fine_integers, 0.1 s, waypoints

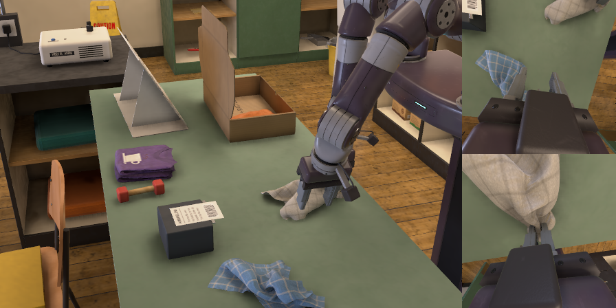R 328 4 32, 0 -1 -100, 0 -100 1, 12. L 506 272 174, 0 -38 -93, -100 1 -1, 49. Base. Camera 917 1208 815, -21 -86 -47, -97 24 -1
32832,392,3158,31357,58,-7,1219,50581,27172,17416,19970,-20289,3994,4899,0,0,0

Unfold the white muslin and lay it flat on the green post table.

32835,522,3188,31401,15,-20,2419,50584,27179,17416,19941,-20253,4012,4974,0,6,0
